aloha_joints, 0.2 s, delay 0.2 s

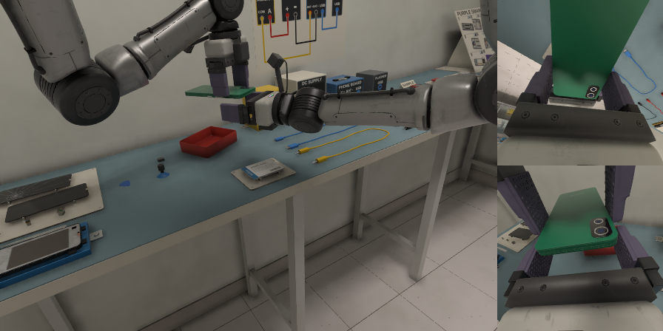R joints -16 18 -35 106 -38 10 43, 342 -17 1003, 71 70 0, 70 -71 0, 94. L joints 28 10 -59 111 32 -114 114, 354 -7 1048, 0 0 -100, 70 -71 0, 74. Torso joints 574. Base. Camera -333 115 1193, 87 -18 -45, -25 -96 -9
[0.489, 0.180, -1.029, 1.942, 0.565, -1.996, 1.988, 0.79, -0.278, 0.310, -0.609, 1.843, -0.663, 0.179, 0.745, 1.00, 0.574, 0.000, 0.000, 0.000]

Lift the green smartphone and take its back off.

[0.489, 0.180, -1.029, 1.943, 0.564, -1.998, 1.989, 0.64, -0.252, 0.311, -0.628, 1.849, -0.661, 0.153, 0.756, 1.00, 0.574, 0.000, 0.000, 0.000]
